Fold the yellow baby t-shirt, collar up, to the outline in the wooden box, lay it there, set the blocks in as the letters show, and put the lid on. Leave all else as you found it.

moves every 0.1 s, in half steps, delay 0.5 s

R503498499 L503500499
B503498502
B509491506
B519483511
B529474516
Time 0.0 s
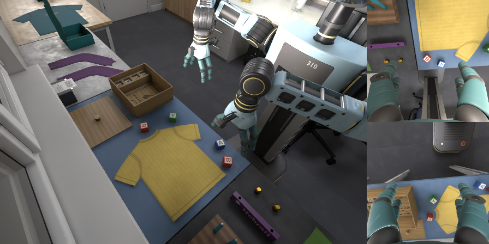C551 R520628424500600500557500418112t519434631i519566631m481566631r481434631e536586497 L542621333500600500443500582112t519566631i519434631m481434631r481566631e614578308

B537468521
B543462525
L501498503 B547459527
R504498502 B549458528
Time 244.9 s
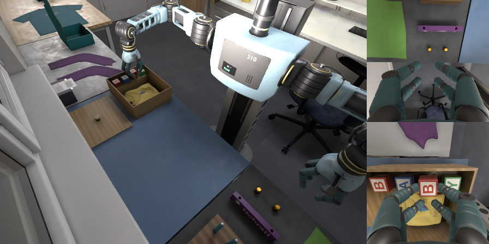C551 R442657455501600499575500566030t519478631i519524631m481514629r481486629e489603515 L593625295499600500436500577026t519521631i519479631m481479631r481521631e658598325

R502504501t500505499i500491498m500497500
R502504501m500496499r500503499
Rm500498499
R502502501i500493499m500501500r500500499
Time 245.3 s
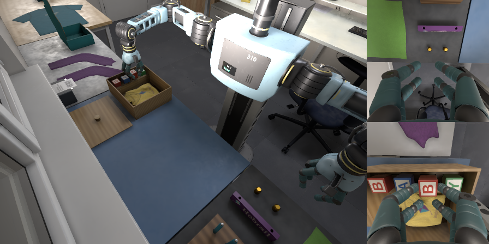C551 R442659454501600498575501566030t519477631i519524631m481517630r481482630e489603515 L593625295499600500436500577026t519521631i519479631m481479631r481521631e658598325

Rt500504499i500494498r500498500
Ri500495499m500503501r500497501
Rt500503500i500495499
Rt500503499
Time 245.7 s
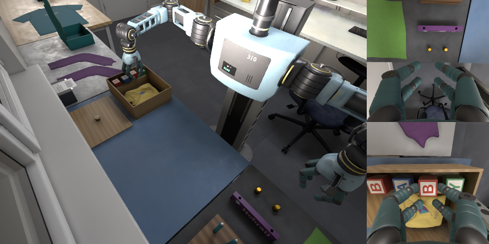C551 R442660454501600498575501566030t519477631i519523631m481516630r481484630e489603515 L593625295499600500436500577026t519521631i519479631m481479631r481521631e658598325

Ri500494499
hold
Rt500502500i500497499
Rt500500501i500501500
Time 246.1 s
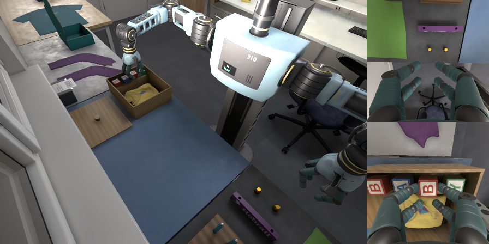C551 R442660454501600498575501566030t519477631i519524631m481517630r481482630e489603515 L593625295499600500436500577026t519521631i519479631m481479631r481521631e658598325

Rt500498500i500502500m500502500r500498500
Rt500496500i500504500m500504500r500496500
hold
hold
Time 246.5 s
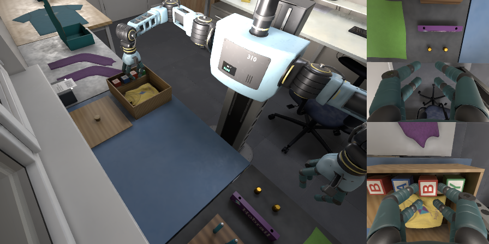C551 R442660454501600498575501566030t519477631i519524632m481518631r481481630e489603515 L593625295499600500436500577026t519521631i519479631m481479631r481521631e658598325

Rt500497500
Ri500504500
Rt500497500
Ri500505500
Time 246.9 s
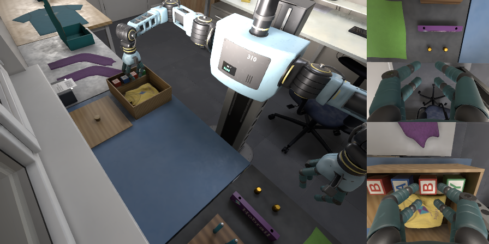C551 R442660454501600498575501566035t519475631i519526631m481521631r481479630e489603515 L593625295499600500436500577026t519521631i519479631m481479631r481521631e658598325

hold
Rt500497501i500505501
Rt500496501i500506501
hold
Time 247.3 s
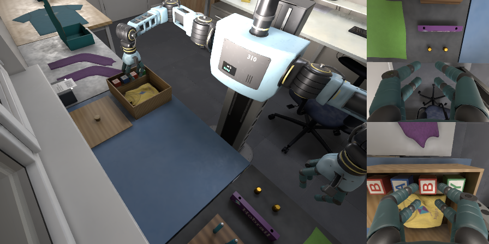C551 R442660454500600498575501566036t519474631i519526631m481522631r481478630e489603515 L593625295499600500436500577026t519521631i519479631m481479631r481521631e658598325

R501500503i500506501
R501498503
R499494502i500507501
R500490500
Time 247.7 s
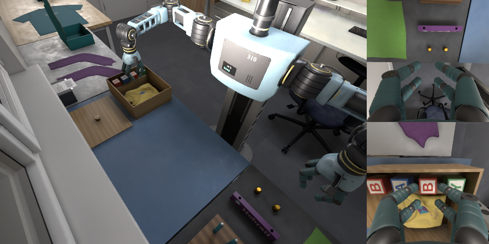C551 R442659454500600499575501566037t519474631i519527631m481522631r481478630e489603515 L593625295499600500436500577026t519521631i519479631m481479631r481521631e658598325

R500486500t500498500
R503482499t500500499i500497500
R504480500t500502500i500494500
R504476500t500503500m500502500r500499500
